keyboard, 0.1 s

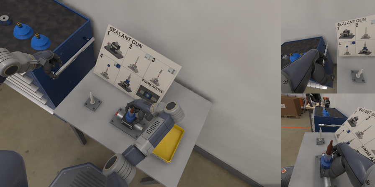R 83 840 304, -40 88 -25, -53 0 85, 37, tips 15 11 125, 15 82 125, 6 44 69, -10 41 60, -22 40 55. L -248 722 450, 34 94 -3, -10 0 -100, 28, tips 15 -17 124, 16 -77 125, 6 -43 74, -10 -40 66, -21 -39 59. Base. Camera 959, 14 88 45, 99 -15 0

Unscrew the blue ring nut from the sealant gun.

R> d1 f1 s1 e11 little 0 -1 2
